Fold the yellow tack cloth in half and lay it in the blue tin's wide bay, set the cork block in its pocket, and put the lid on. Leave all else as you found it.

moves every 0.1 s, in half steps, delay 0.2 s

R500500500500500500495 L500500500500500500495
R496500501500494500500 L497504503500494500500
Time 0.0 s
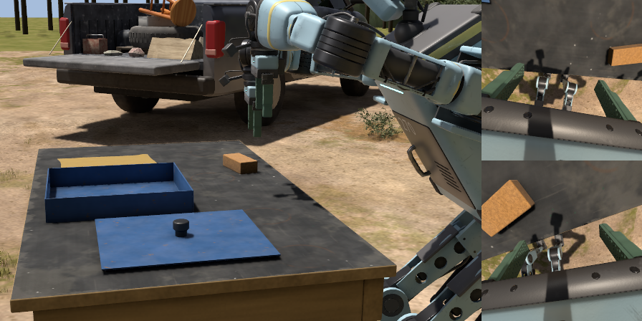C513 R513587716501600500491500600110e550541782 L515559640500600500491500600110e549518572

R490498502500484500485 L492508507500484500485
R481496501500470500500 L485518517500470500500
R473494502500454500487 L475526525500454500487
R467494502500442500500 L469532531500442500500
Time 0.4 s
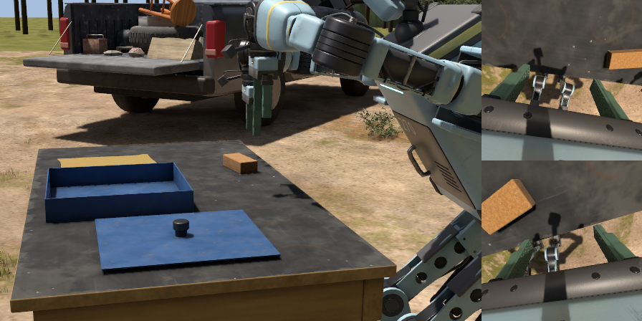C513 R511586716501600500479500598094e550541781 L514561642500600500479500598094e548519574

R462494502501436502487 L468536534500436500487
R460492502501434502500e488494485 L467538536500434500500e489506543
R458492503500432500489e487492483 L466538534500434500488e489506545
R458494503500432500500e487494482 L466536534500432500500e488512547
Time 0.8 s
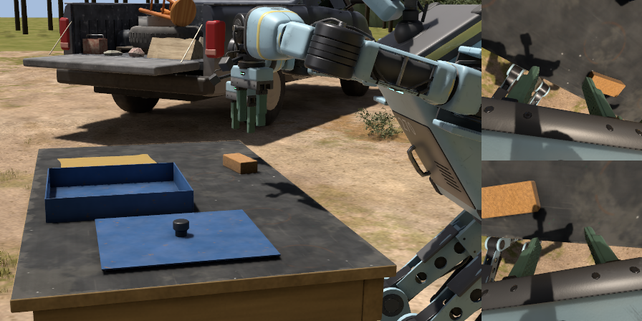C513 R503585717500600500437500578068e547540778 L507568649500600500437500578068e545521583

R458496503500432500490 L465538537500432500490e490518547
R458498503501432502500 L463540538501434502500e490520551
R458500503501432502494 L463540538501434502495e492520552
R458502503501436502500 L465538537500436500500e494518558
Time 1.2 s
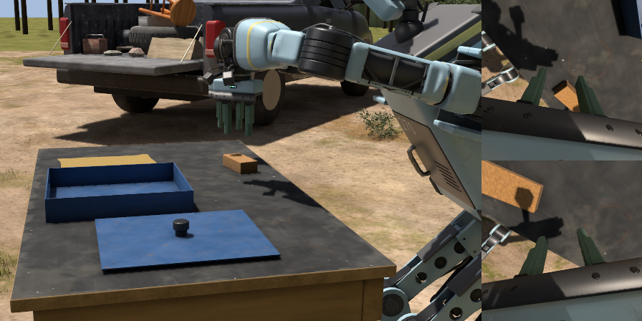C513 R493584717501600500407501537047e544540774 L499577657500600500407500537046e543524594

R458508503501440502500 L467538536498440501500e497524559
R467512502500452500500 L471532530499454503500e499524548
R477510502500468500500 L478524521501468502500e497520537
R487504501501482502500 L487510511500482500500e499510520
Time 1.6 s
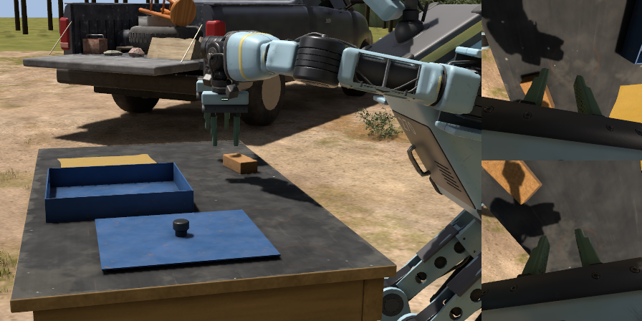C513 R485586718501600500400501495041e541540769 L492585665500600500400500495041e542529606

R494502500 L498504505500494500500e500504506
Le499500498
L500500500
hold
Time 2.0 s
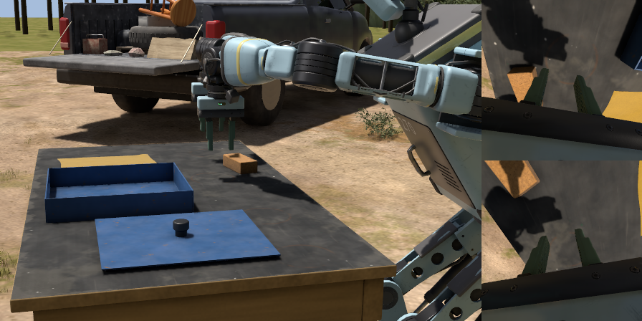C513 R483586718500600500401500487041e540540768 L490586666500600500401500486041e542531609

B503498501
B510494503
B521489507
B532483510
B540478513
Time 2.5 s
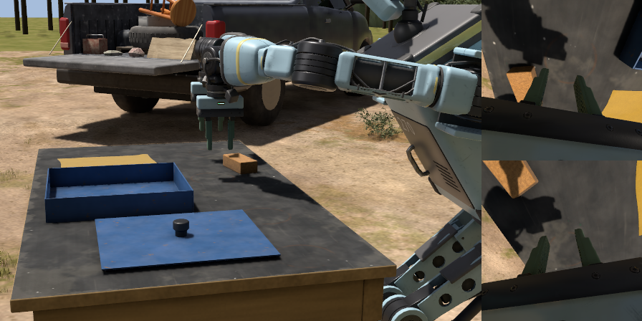C513 R481586718499600500401499486041e535540770 L488586667500600500401500486041e538531610

B547475515
B553472517
B556471518
B557470518
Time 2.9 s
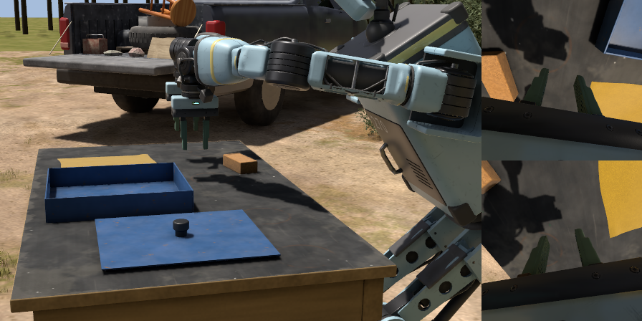C513 R459586720500600500402500482041e509540773 L468586668500600500402500482041e520531614

R500500500 B557470518
B554471518
B549474516
B543477514
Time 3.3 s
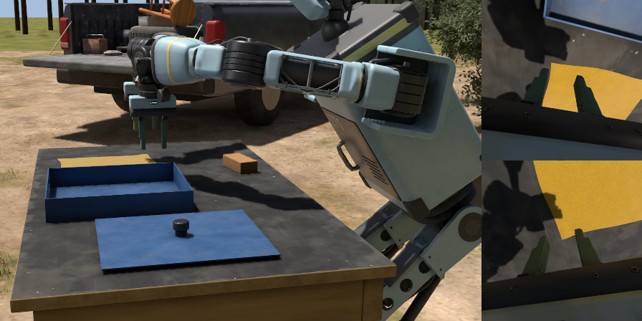C513 R429586720500600500403500477041e477540776 L442586669500600500403500477041e496531618

B535481511
B526486508
B516492505
hold
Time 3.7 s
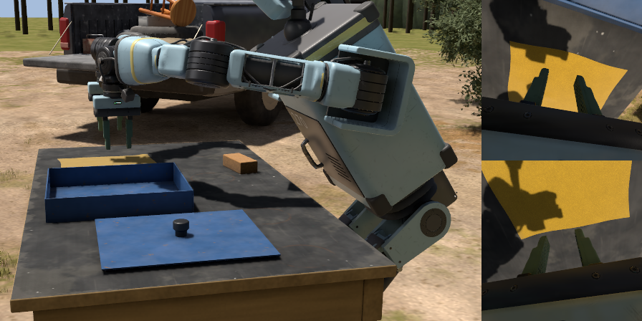C513 R407587720500600500404500473041e457540777 L421586669500600500404500473041e481531620

hold
hold
hold
hold
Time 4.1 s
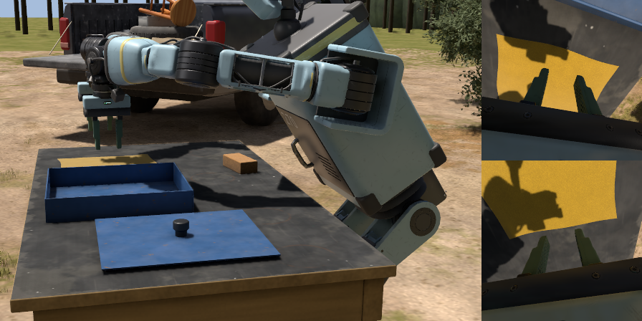C513 R406586719500600500404500472041e455540777 L421586669500600500404500472041e480531620

hold
hold
R502502499 L500502500
R502516499 L502514499
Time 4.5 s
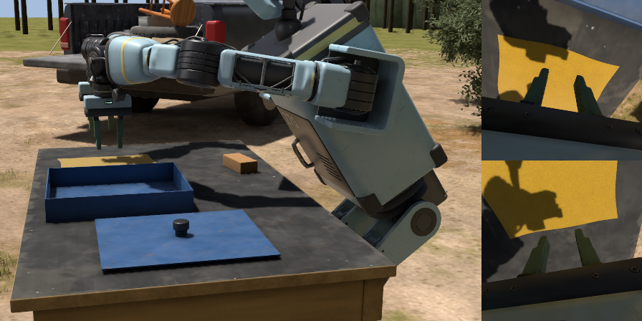C513 R406586719500600500404500472041e455540777 L421586669500600500404500472041e480531620

R504534500 L504530499
R508554499 L506548498
R510568498 L506562498
R507570497 L506562498500502500500
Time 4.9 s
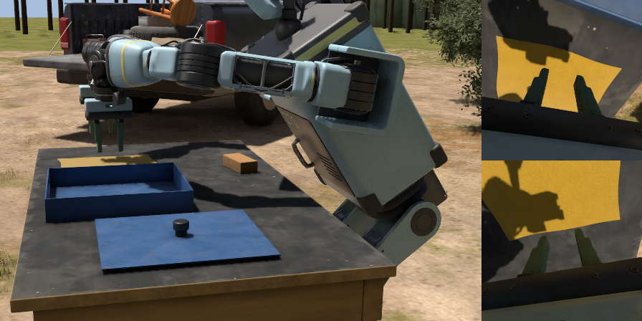C513 R407591719500600500404500472041e455544778 L421590669500600500404500472041e480534619

R504560499 L502552499
R502542499 L500536500
R500526500500500500491 L501524502500500500491
R500512500
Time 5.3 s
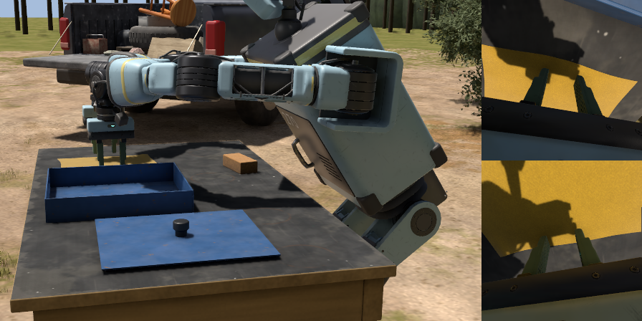C513 R408605719500600500404500472041e456550779 L422603668500600500404500473041e479540618

R498510501500502500485 L503510501500500500490
R496510500 L500510500
R496510500498502501490 L497510499501502497490
hold
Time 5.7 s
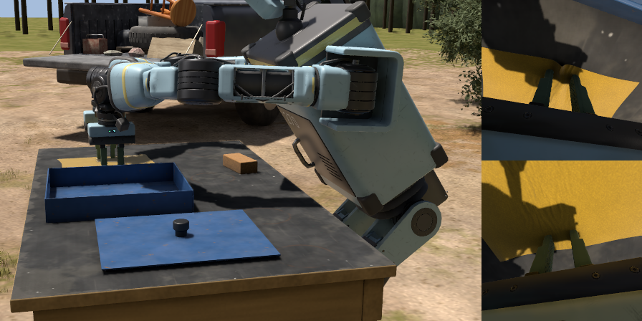C513 R409606719500600500404500473025e456550779 L422604669499600500404499473025e479540618

R496510500500502500493 L500510500500502500493
Re500496500
R496510500501500502495 L500510500499502498495
R496510500499500503495
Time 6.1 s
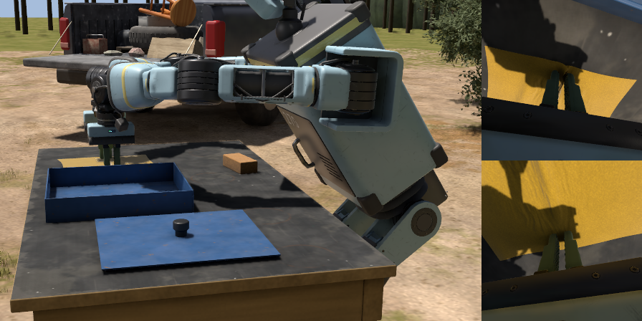C513 R409606719501600500403501475009e456550779 L422604669499600500403499474009e479540617

R498510501500502500500
Le500498500
hold
L499512496500502500490
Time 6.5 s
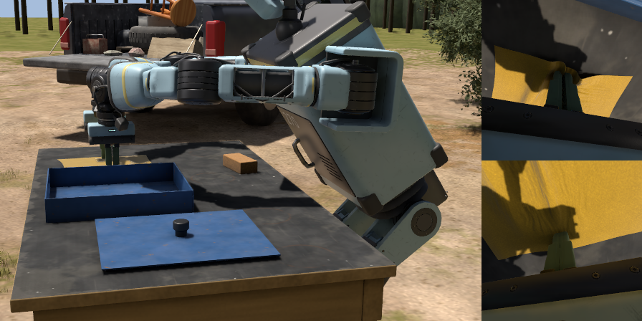C513 R408606719500600500403500475000e456549779 L422603669500600500403500475003e479540618

hold
L496512495
hold
R498502501500500500506
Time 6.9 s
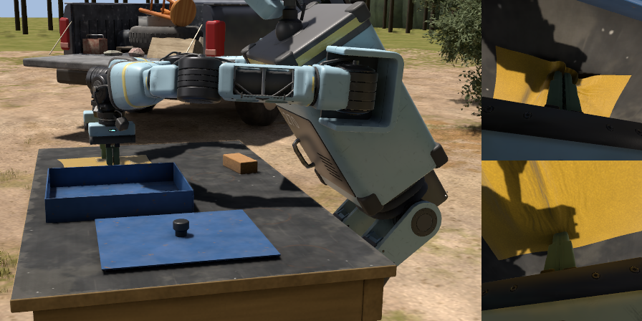C513 R409606719500600500403500475000e456549779 L422603669500600500403500475002e479540618

R498490501
R497482499500498500521
R497482499
R497492499500498500527
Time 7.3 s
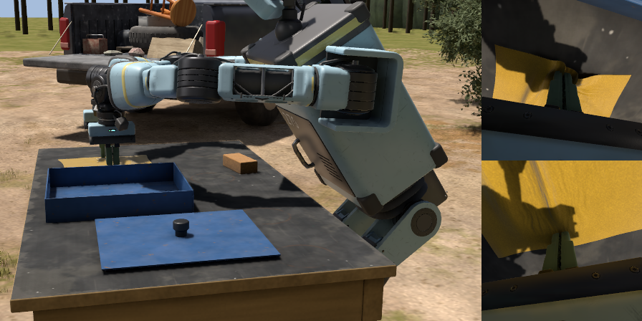C513 R408604719500600500403500474022e456549779 L422603669500600500403500475002e479540618

R498496501
R497498499500498500521
R499498498
R499504498499498498500
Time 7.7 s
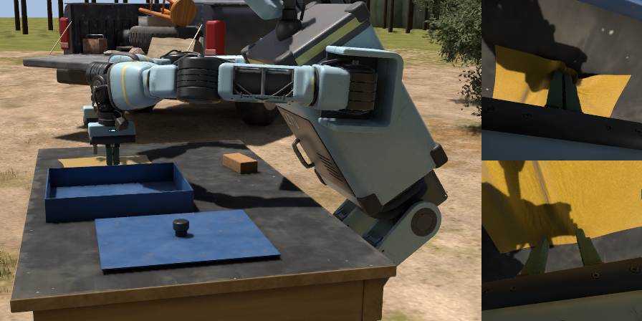C513 R408603719499600500404500473057e456548779 L422603669500600500403500475002e479540618

R498514501
R498522501
R497522499
R497516499500500500489
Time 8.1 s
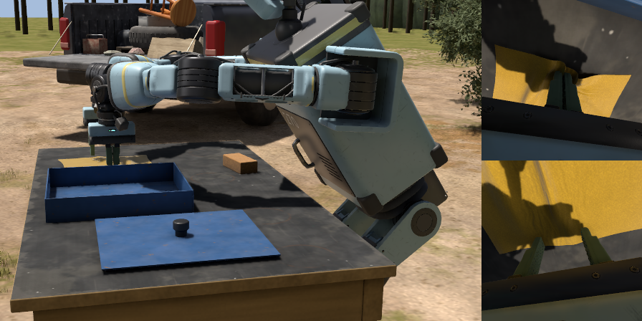C513 R408605719500600500404500473058e456549779 L422603669500600500403500475002e479540618

hold
R497506499500502500490
R497506499501502502490
R497506499501502502490
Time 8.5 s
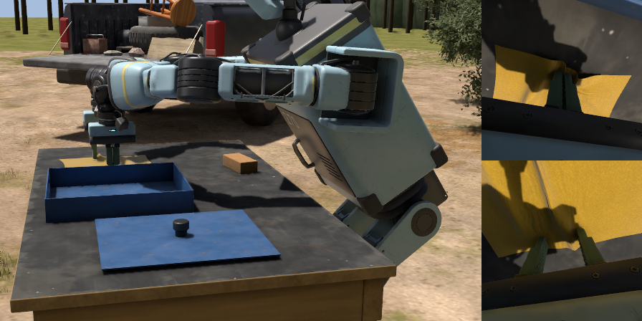C513 R408606719500600500404500473048e456550779 L422603669500600500403500475002e479540618

R497506499500502500490
hold
R497506499498502501490
R497506499498502501490
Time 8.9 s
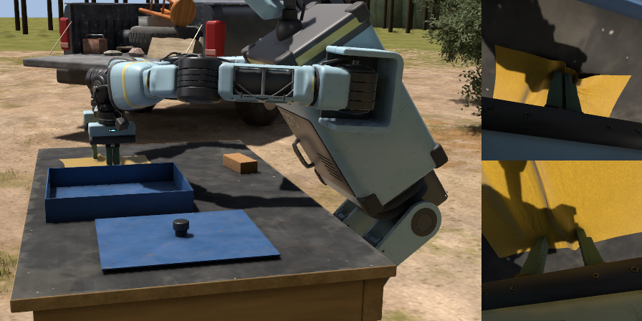C513 R409606719500600501403501474038e456550778 L422603669500600500403500475002e479540618

R497506499500502500490
R496506500501500502490
R496506500501500502490
R496506500500500500491
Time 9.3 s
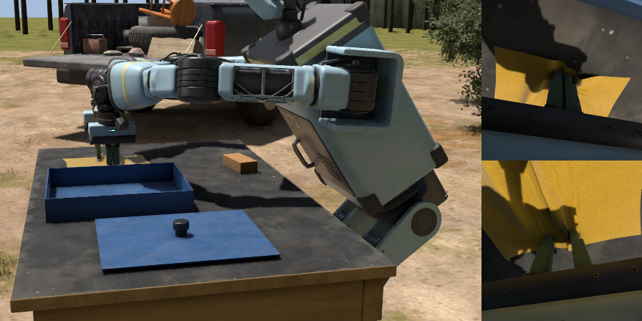C513 R409606719500600500403500475019e456550779 L422603669500600500403500475002e479540618

R496506500500500500492
R497506499498500501495
hold
hold
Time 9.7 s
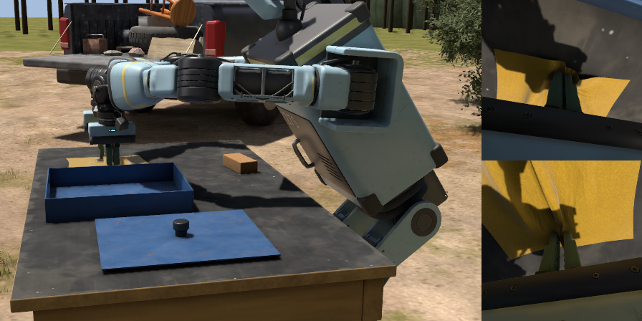C513 R408606719500600500403500475003e456550779 L422603669500600500403500475002e479540618

hold
R499488503501502502500 L495490493500500504500
R500466504500502504500 L493466492499502509500
R504432505497504510500e507466519 L491432493497504514500
R510406505496508512500e511454524 L492406495494508517500
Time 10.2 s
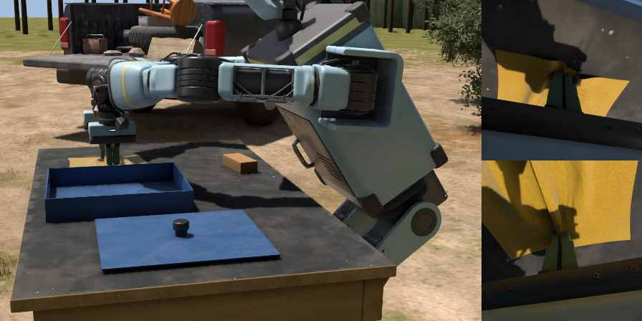C513 R408603719498600499403498476003e456549780 L421600668497600500403497476002e480537616

R512394504496512512500 L492392495493510520500
R515396501496516512500 L488394492493514520500
R524410491495524510500 L482410481491522516500e515448488
R536426477495532508500 L478428470488530513500e515456488
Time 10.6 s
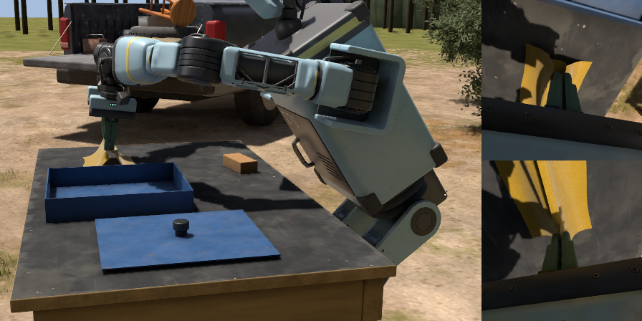C513 R410584719490599497402490482003e458539784 L420581668484599496403484482002e482524613

R544448468494536507500 L475450463487536509500
R545466461493538503500 L472464460488538507500
R547480456492540501500e493480481 L470478462489540504500e502496489
R550486451492542501500 L471486464486540503500e504498488
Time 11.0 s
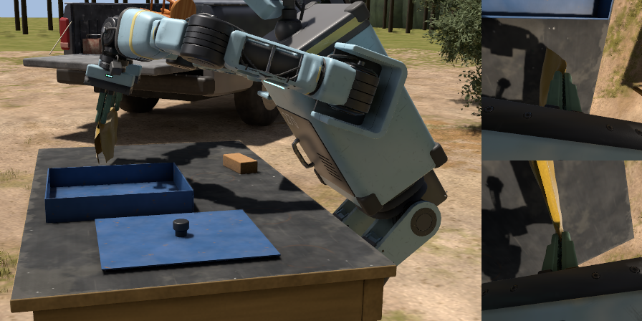C513 R418570714483598495402483506003e458535783 L415567661474596494404475507002e484518610

R551492448493542498500 L474492465485540501500
R549494443493542498500 L474494467485540501500
R547498439491542499500 L475500469485540501500
R547496437491542499500 L476496471485540501500
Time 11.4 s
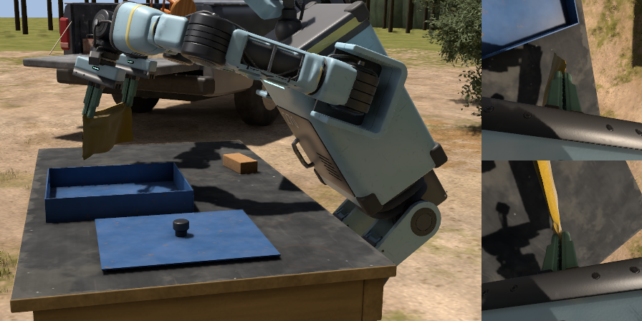C513 R429567703481598495408484537003e456531777 L410564654471595493411475538002e484518608

R548498435491542499500 L477496474485540499500
R544498432491542499500 L479498478485540499500
R542498430491542499500 L479498480485540501500
R540498427490542497500 L482498481485540501500
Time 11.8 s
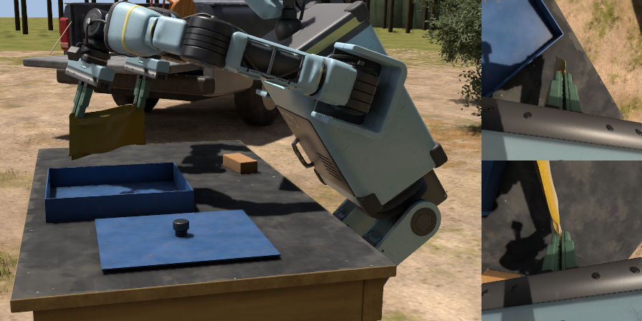C513 R439566687478598495427488567003e452529764 L404563648469595492429482568002e484519608

R539498423490542497500e492482424 L485498484484540502500e502494499
R536498422491542499500 L486498486484540502500
R534496422489542500500 L491496488484540502500
R531498424489540498500 L492498490485538501500
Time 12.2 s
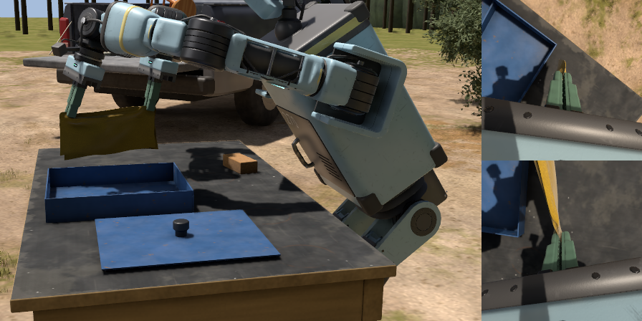C513 R446565673478597495448493585003e450525748 L402562645466594492449489586002e484519607

R524498435491532499500 L493498492487532501500
R518498452493524498500 L496500495490522502500
R511500474 L497500497494512502500
R507500491499504498500
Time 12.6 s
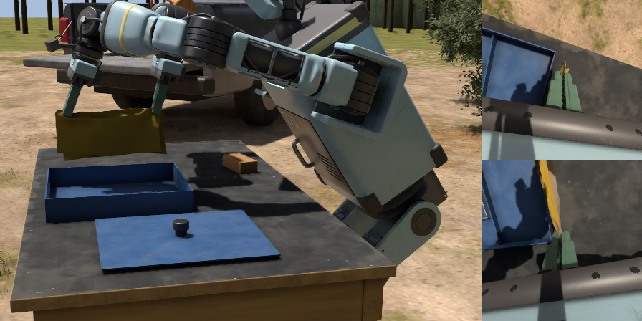C513 R451564658476597494473499596003e451524735 L401561643465593491473499596002e485519606

hold
hold
hold
hold
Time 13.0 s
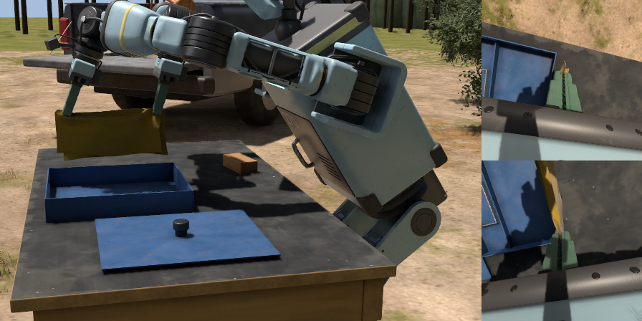C513 R451564656476597494477500597003e452524733 L401561643464593491476500597002e485519605

hold
hold
hold
hold
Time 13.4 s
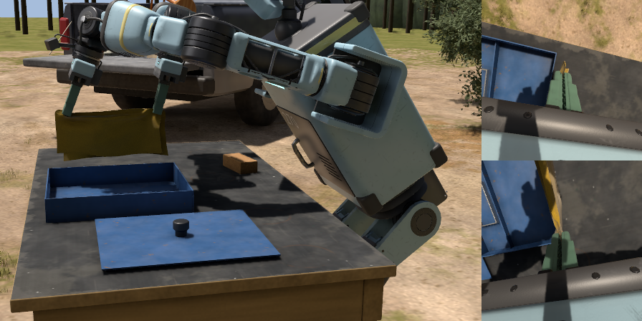C513 R451564656476597494477500597003e452524733 L401561643464593491476500597002e485519605

hold
hold
hold
hold
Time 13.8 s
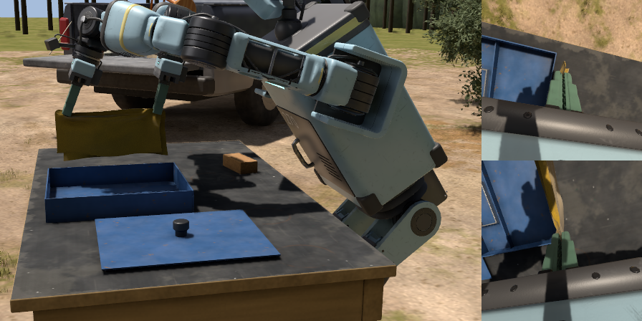C513 R451564656476597494477500597003e452524733 L401561643464593491476500597002e485519605

hold
R509514490499496498500 L499518492501498502500
R511530479499496496500 L504536481
R514548465498498494500e500520472 L507554467
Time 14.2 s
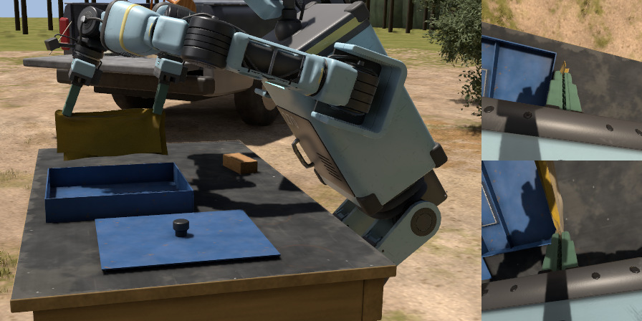C513 R452565656476597494476500597003e451524733 L401562643464593491476500597002e485519605

R516560458497498497500 L508562459
R519566454495498498500 L509566456e508522454
R518566452 L511566455
R518562452497500497500 L511564455
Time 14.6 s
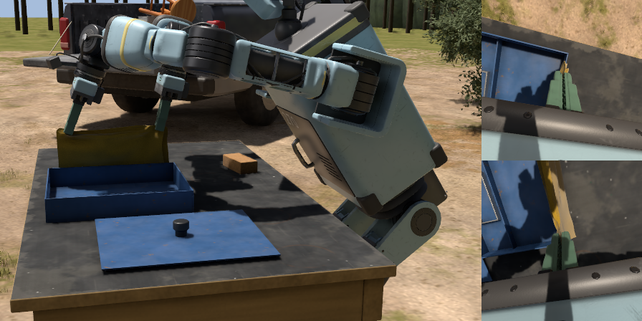C513 R454577647477597491475503597003e451530727 L403574635464593491476500597002e486524595

R517560450495500498500 L510562453
R517560450495498498500 L509560451
R518558452495498498500 L510558453
R518556452497498497500e513528461 L510556453e515520466
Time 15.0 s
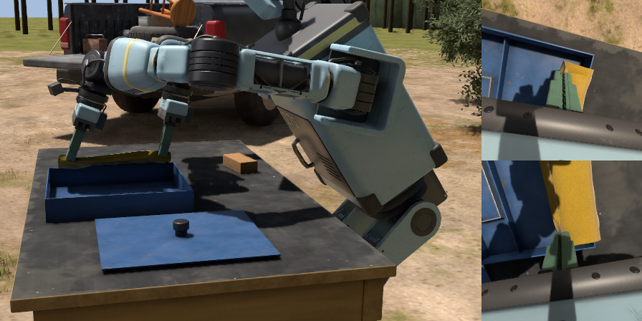C513 R457589637478597488475506597003e453538718 L406587625464593491476500597002e489530586

R518552452497498497500 L510552453
R518540452497498497500 L508542454
R517530455 L509532456
R515520460497500499500 L506522461
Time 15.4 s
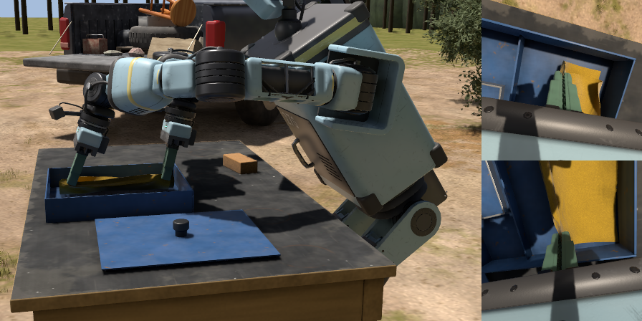C513 R460600627479597486475509596003e456544710 L408597615464593491476500597002e492534578

R513514467497500499517 L505514468499500503518
R512510480 L502508482
L500504496
hold
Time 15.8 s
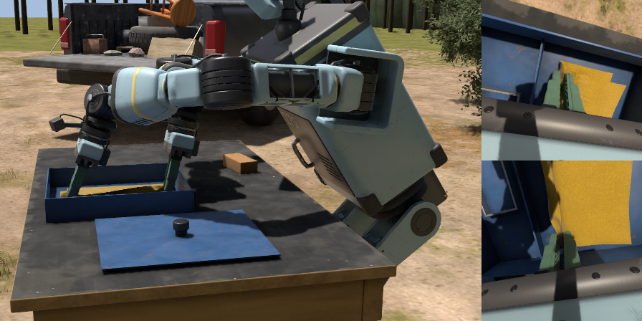C513 R462603620480597485475510596020e459546704 L410601608463592491476500597020e495536574

R498500501
hold
hold
R499480498 L500486500
R501456497 L501472497
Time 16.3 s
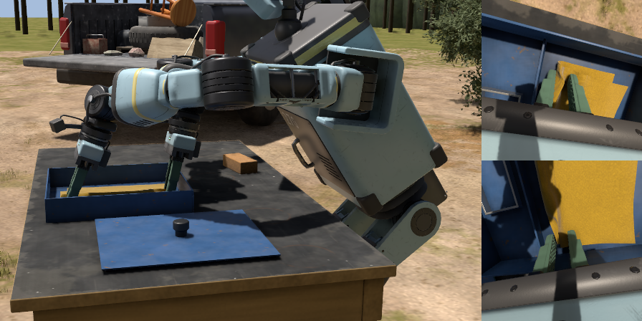C513 R462603620480597484475510596020e459546704 L410601608463592491476500597020e495536574

R503428501e500456504 L500462496
R501414513e496446512 L502462495
R494426552503500497500 L500462496
R489456594504500494500 L500464496
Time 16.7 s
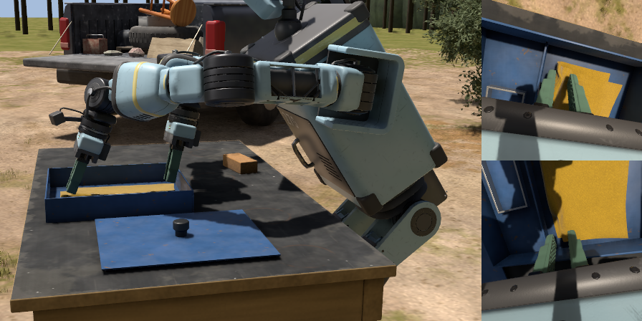C513 R462591620480597484475510596020e459538705 L410594607463592491476500597020e496533573

R482476620504500494500 L500458496
R480486628506500493500e465496614 L510460498500504496506e510472494
R483492629507500491500e474496617 L541464508500510489500e515472488
R486492630505500492500e484500620 L574474521497518482513e521476481
